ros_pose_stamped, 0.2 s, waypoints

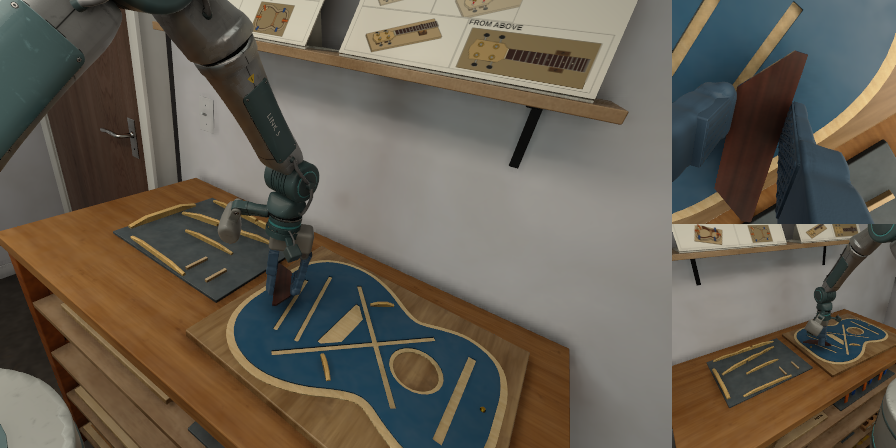R 547 -36 71, -7 3 -100, -58 81 7, 34. Base. Camera 88 -383 548, 79 39 -47, 51 -85 14
pose: {position: {x: 0.5469, y: -0.0359, z: 0.0706}, orientation: {x: 0.308, y: -0.951, z: -0.027, w: 0.027}}
gripper: {position: 0.0336}
base: {forward: 0.0000, left: 0.0000, turn_left: 0.000}

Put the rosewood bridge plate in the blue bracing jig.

pose: {position: {x: 0.5515, y: -0.0706, z: 0.0703}, orientation: {x: 0.224, y: -0.974, z: -0.030, w: 0.025}}
gripper: {position: 0.0313}
base: {forward: 0.0000, left: -0.0002, turn_left: 0.000}
